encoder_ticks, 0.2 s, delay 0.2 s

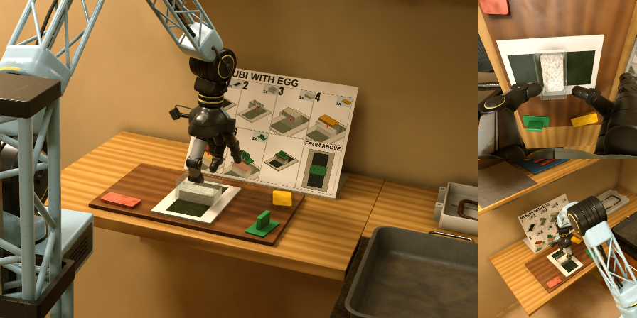R joints 6 38 -16 101 16 42 -17, 703 -213 85, 2 0 -100, 97 -24 2, 54, tips 0 -41 167, 30 116 165, 0 37 165, -30 117 163. Torso joints 506. Base. Camera -1051 -559 812, 92 14 -36, 18 -98 7
2118,2481,1860,3202,2225,2522,1854,54,0,-41,167,30,116,165,0,37,165,-30,117,163,506,0,0,2048

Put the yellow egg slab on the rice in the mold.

2125,2552,1768,3090,2292,2594,2109,53,0,-40,163,30,124,158,0,37,165,-30,124,157,506,0,0,2048
